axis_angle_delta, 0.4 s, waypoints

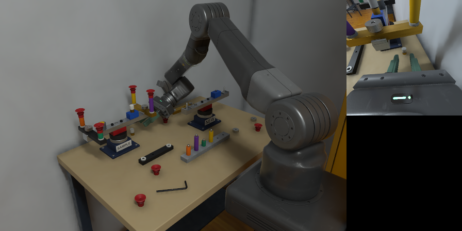R 673 -9 843, 15 89 -44, 99 -17 0, 30. Base. Camera -165 622 1380, 65 -62 -44, -70 -72 -2

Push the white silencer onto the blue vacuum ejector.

position: 0.8 4.8 -2.3; rotation: -0.69 -0.72 -0.13 0.1
base: 0.0 0.0 0.0
